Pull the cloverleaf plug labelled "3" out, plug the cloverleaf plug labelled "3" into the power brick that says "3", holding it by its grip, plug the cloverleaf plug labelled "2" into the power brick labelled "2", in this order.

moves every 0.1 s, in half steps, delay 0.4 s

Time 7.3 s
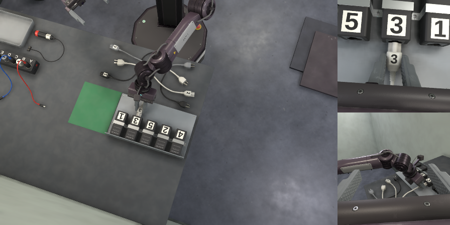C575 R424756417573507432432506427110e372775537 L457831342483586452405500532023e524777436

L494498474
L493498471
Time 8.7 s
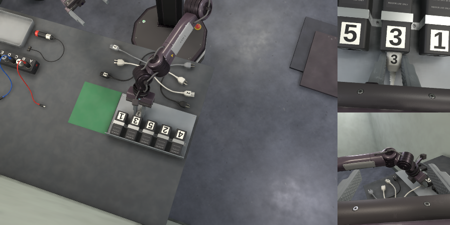C575 R424756416573507432432506427110e372775537 L456831338484586452405499532023e521773434

R502498501 L502496501
hold
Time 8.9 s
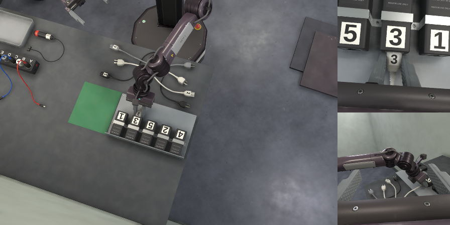C575 R424756416573507432432506427110e372775537 L456831338484586452405500532023e521773434

L502498504
hold
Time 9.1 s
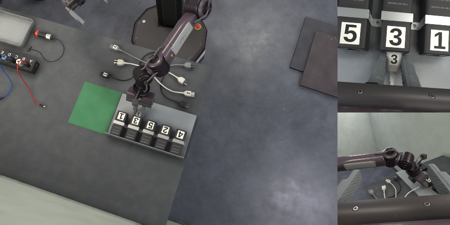C575 R424756417573507432432506427110e372775537 L456831338484586453405500532023e520773434

hold
hold
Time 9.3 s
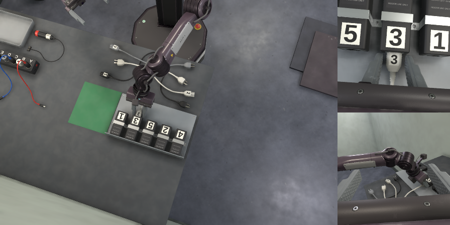C575 R424755417573507432432506427110e372775537 L456831338484586452405500532042e520772434

L504484505
L506468509499498502500
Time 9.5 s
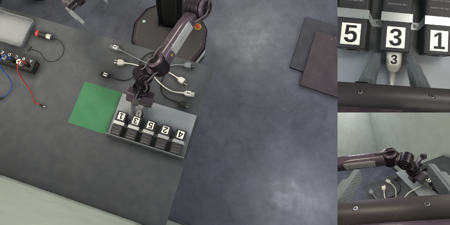C575 R424755416573507432432506427110e372775536 L456831338484586452405500532042e520773434

L519452515499488502500e515520510
L538448523502474501500
L556464528503456499500
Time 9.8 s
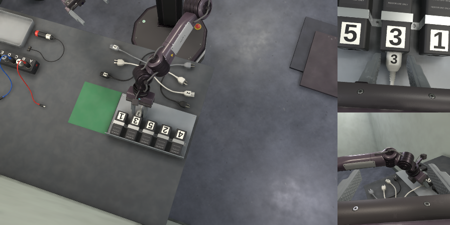C575 R424755416573507432432506427110e372775536 L456831338484586452405500532042e521773434

L571486531504442501500
L577500533503436502500
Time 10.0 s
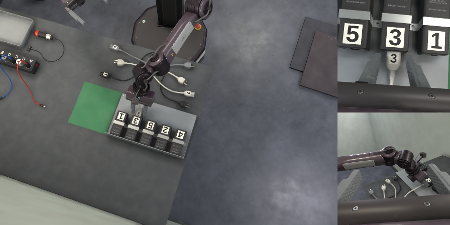C575 R424756416573507432432506427110e372775536 L457827339484586452405499530042e523775435

L579504534503432502497
L577504535504432501500
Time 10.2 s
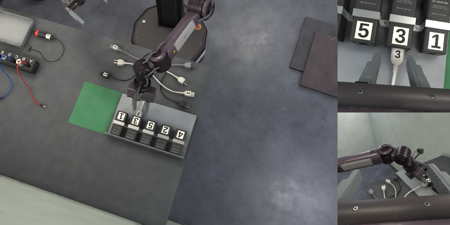C575 R424755416573507432432506427110e372775536 L461821342490586451402499518042e526779437

L579506537504432501500
L579508537504432501500
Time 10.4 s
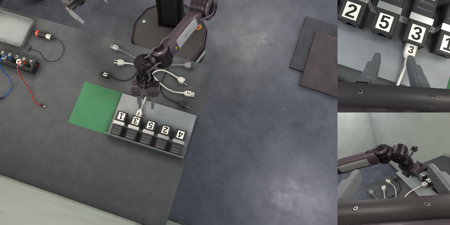C575 R424755417573507432432506427110e372775536 L469821345500587451400498495042e529782440

L578512538504432501500
L575512539504432501500
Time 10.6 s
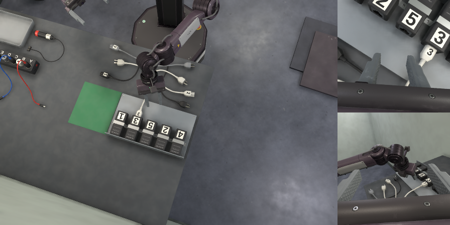C575 R424755416573507432432506427110e372775536 L478821348512588454405497470042e531784441

L574514538504434501500
L562512533503444499500
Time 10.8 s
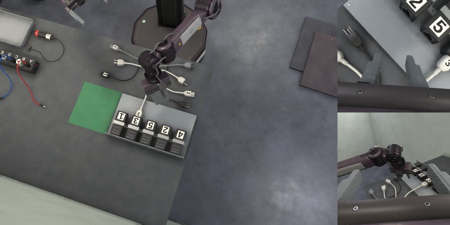C575 R424755416573507432432506427110e372775536 L486822352522589459415497447039e533786442

L550510526503456499500
L534506521503470499500
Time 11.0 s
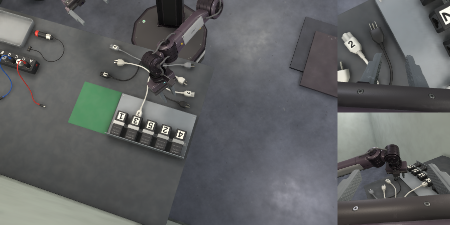C575 R424755416573507432432506427110e372775536 L494823356531589468431498428039e535787443

L523502513502482501500
L510500507500492500500
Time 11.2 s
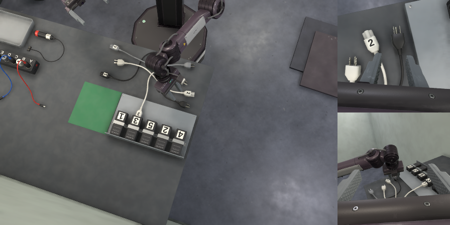C575 R424755416573507432432506427110e372775536 L502825360537590477450499413039e537787444

hold
hold
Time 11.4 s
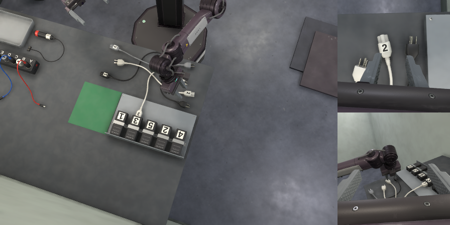C575 R424755416573507432432506427110e372775536 L506826362540590484464499407039e537788444

hold
hold
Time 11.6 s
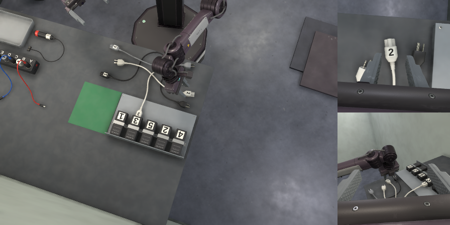C575 R424755416573507432432506427110e372775536 L508826363541590486469500405039e538788444

L503506502500494500496
L506516502500486500500
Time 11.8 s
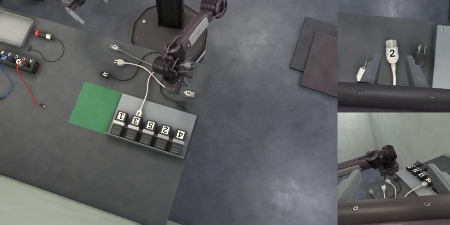C575 R424755416573507432432506427110e372775536 L508826363541590486469500405039e538788444

L509530501500478500500
L512538501500476500500
L511534502500484500500
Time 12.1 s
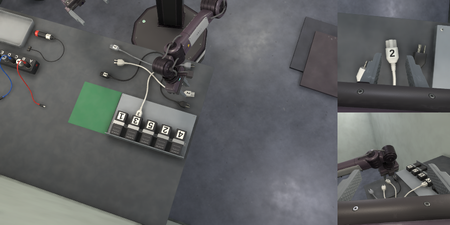C575 R424755416573507432432506427110e372775536 L508826363541590487470500405039e537788444

L506526502
L505514503500498500500
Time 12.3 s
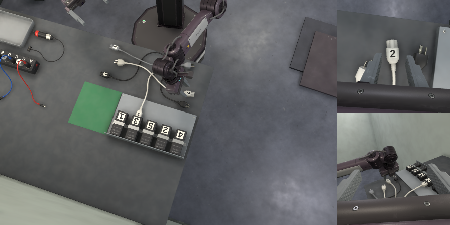C575 R424755416573507432432506427110e372775536 L509829363542590490476500403039e536787443

hold
hold
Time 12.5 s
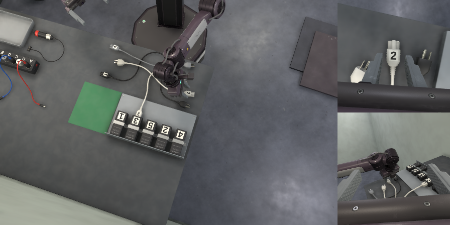C575 R424756416573507432432506427110e372775536 L510833363543590494485500401035e535787443

L502498501500500500465
hold
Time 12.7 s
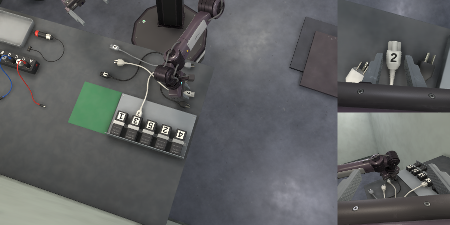C575 R424755416573507432432506427110e372775536 L510836363543590494486500401035e535787443

hold
hold
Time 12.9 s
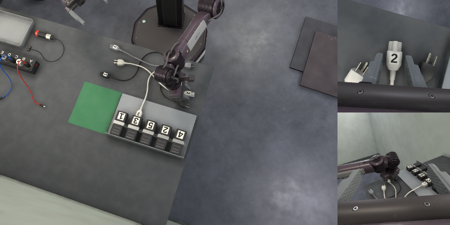C575 R424755416573507432432506427110e372775536 L510836363543590495486500401035e535787443

hold
hold
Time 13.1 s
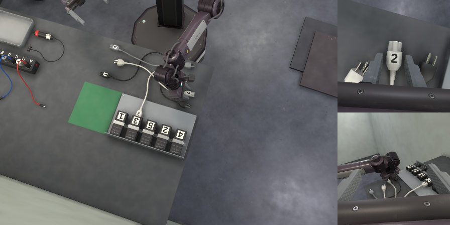C575 R424756416573507432432506427110e372775536 L510836363544590495487501401033e535787443

hold
hold
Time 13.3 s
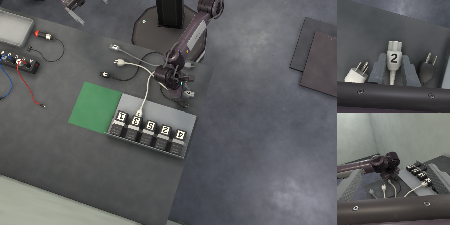C575 R424755416573507432432506427110e372775536 L510836363544590495487501401023e535787443

L502492501499506502500
L499482497499512502500
L497470493500524500500
L495460489500534500500
L490466483500542500500
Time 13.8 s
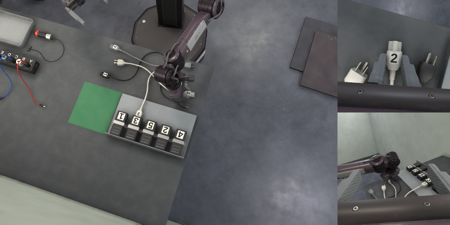C575 R424755416573507432432506427110e372775536 L510836363543590494486501401023e535787443

L487478477500550500500
L484490474500552500500
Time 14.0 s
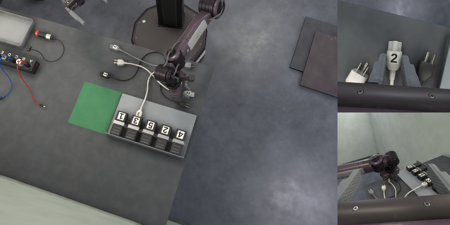C575 R424755416573507432432506427110e372775536 L510834362543590491480500402023e536787444

L482498473499552502500
L481500475499552502500
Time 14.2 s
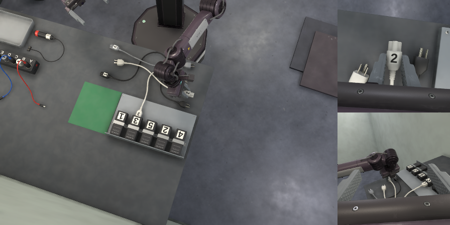C575 R424755416573507432432506427110e372775536 L509829361541590485466500406023e538787444

L481500475499552502500
L481498475499554502500
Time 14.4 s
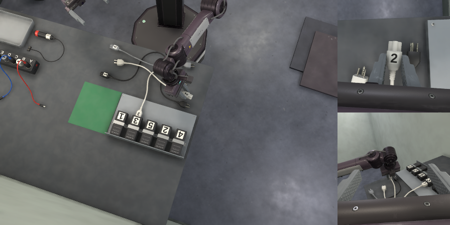C575 R424755416573507432432506427110e372775536 L507828358538590478448501415023e538788444

L481500475500554500500e498502503
L481500475500552500500
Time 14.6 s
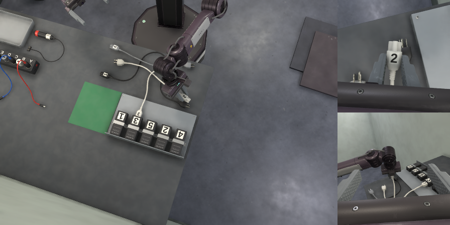C575 R424756416573507432432506427110e372775536 L504828355532590471432500426023e539788445

R503500502 L480500477499552502500
L480498477499552502500
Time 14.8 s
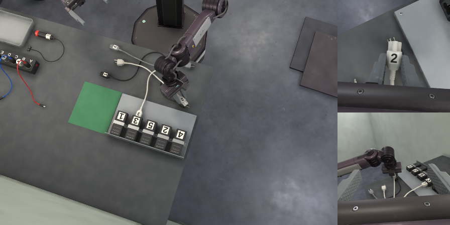C575 R424755416573507432432506427110e372775536 L502828352526590465419500442023e540789445

L480500477499552502500
L478502475500552500500
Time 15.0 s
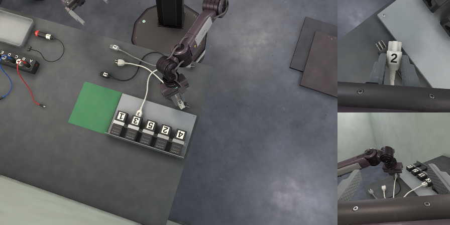C575 R424755416573507432432506427110e372775537 L500828349518590460409500459023e539789446

L479502474500550500500
L481508470502544501500
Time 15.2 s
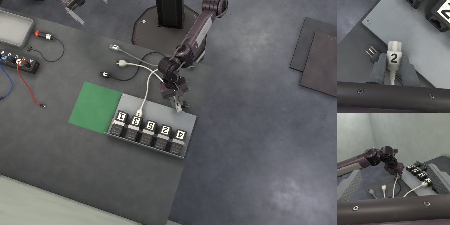C575 R424756416573507432432506427110e372775537 L497828346510590457402500478023e539788445

L486512467501534503500
L490508469499520502500
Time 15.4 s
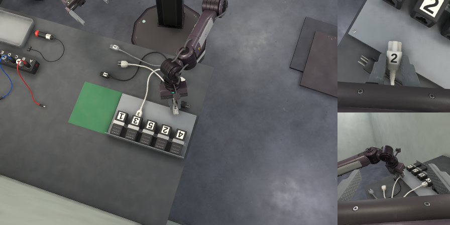C575 R424756416573507432432506427110e372775537 L495828343501590456400500498023e538787443

L492502476499510502500
L496498488
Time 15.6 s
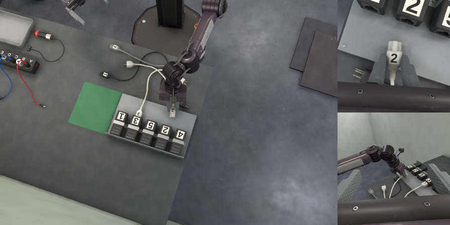C575 R424756416573507432432506427110e372775537 L492829340493590457401500516023e537784440

hold
L503498502498500499500
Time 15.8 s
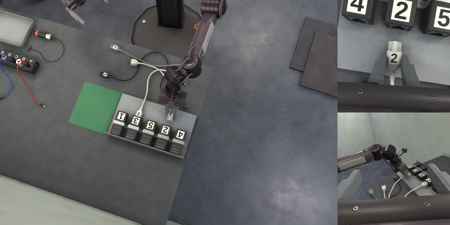C575 R424756416573507432432506427110e372775537 L490831336488590458404500527023e536780437

hold
hold
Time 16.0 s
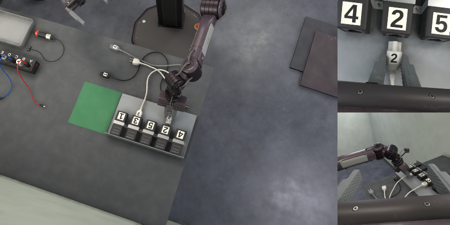C575 R424756416573507432432506427110e372775537 L489831333486590459405499530023e535778435

hold
hold
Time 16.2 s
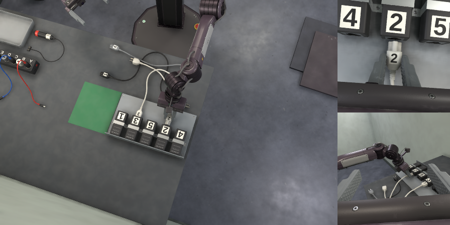C575 R424756416573507432432506427110e372775537 L489831333486590458405499530023e535778436

hold
L503496499497502501500
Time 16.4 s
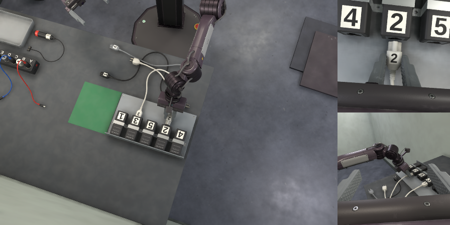C575 R424756416573507432432506427110e372775537 L489831333487590458405500530023e535778436

L502496497496504502500
L500498493
L499498487
L495498482
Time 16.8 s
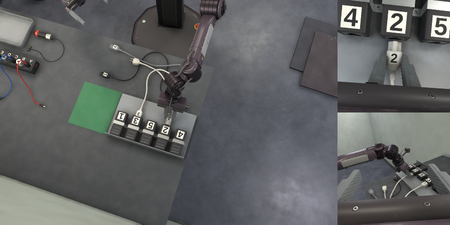C575 R424756416573507432432506427110e372775537 L489831333487590457405500530023e536778436

L495498479
L494496477
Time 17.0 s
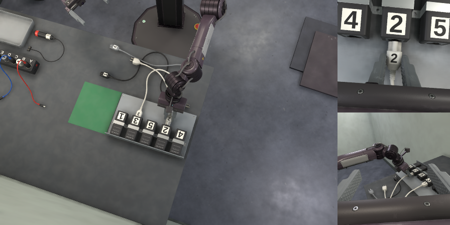C575 R424756416573507432432506427110e372775537 L489831332485589457405500531023e536778435

L494498474497500501500
L492498473
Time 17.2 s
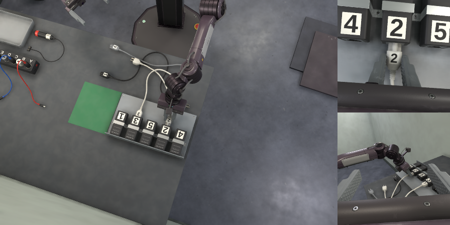C575 R424756416573507432432506427110e372775537 L489831330486589457405500531023e534775433

L496498478
L497496483
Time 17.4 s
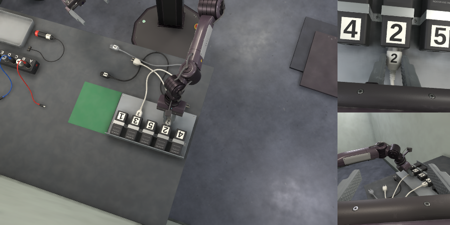C575 R424755417573507432432506427110e372775537 L488831329486590458405500532023e532772432

L498496492
L500496500
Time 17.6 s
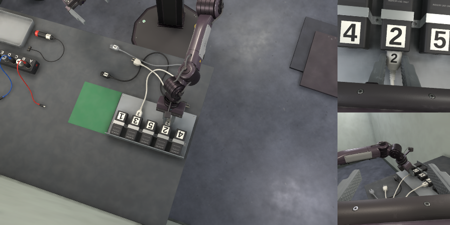C575 R424755417573507432432506427110e371775536 L488831328486590458405500531023e531770430

L503496507
L504496508
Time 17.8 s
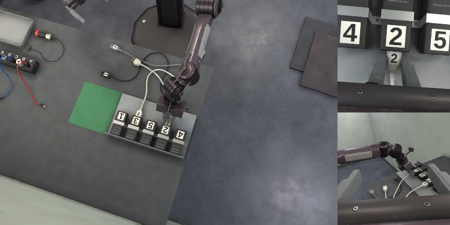C575 R424755417573507432432506427110e371775536 L488831328486590459405500531023e530769430

L503496507
hold
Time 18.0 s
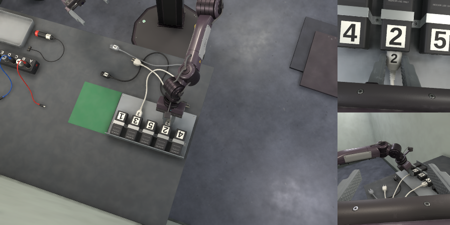C575 R424756416573507432431506427110e371775536 L488831328486590458405500531023e532772431

hold
L503496507499500502519
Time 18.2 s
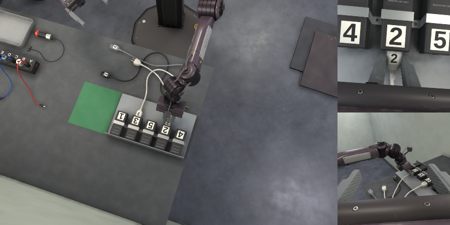C575 R424756416573507432431506427110e371775536 L488831328486589457405500531023e533774432

L502496504
L502484504
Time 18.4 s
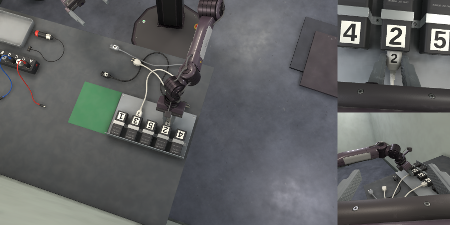C575 R424756416573507432432506427110e372775537 L488831328486589457405500531023e533774432

L503470507
L504440515e504512508
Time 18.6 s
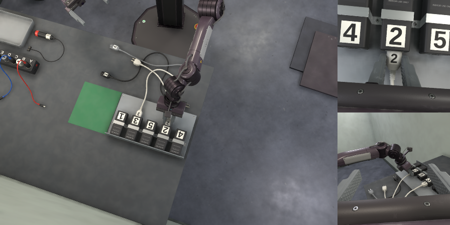C575 R424756416573507432432506427110e372775537 L488831328485589457405500531023e533774432

L508410524494502501500
L510380536489502502500
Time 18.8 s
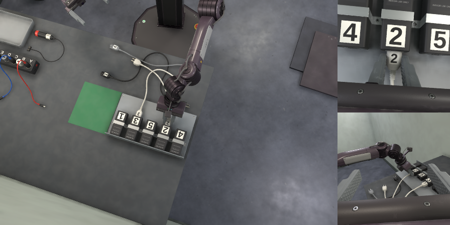C575 R424756416573507432432506427110e372775537 L488831328485589457405499531023e533774432

R504492519 L514380543488500504500
L514446533496500502500
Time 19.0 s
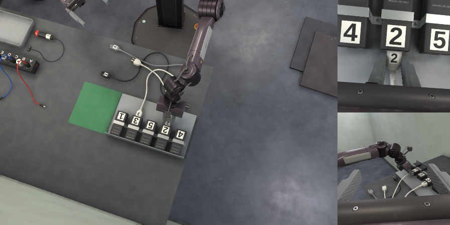C575 R424756415573507432431506427110e372775537 L488830328486590459405499531024e533775433

L508476510497500501500
L506492499
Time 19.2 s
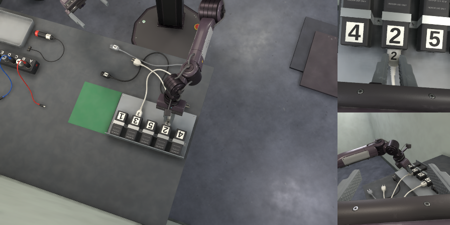C575 R424755416573507432432506427110e372775537 L489816331485588455405500532019e535778435

R502500497 L503496499
hold
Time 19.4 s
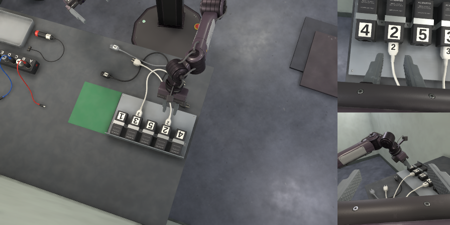C575 R424755418573507432432505427110e372775537 L490809337484587453405500532042e536780437

L504494508499500502500
hold
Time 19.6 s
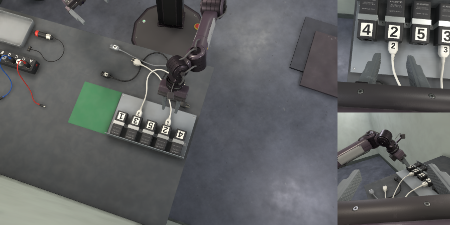C575 R424756416573507432432506427110e371775536 L491809336484586452405500531042e536781437

R503498502
hold
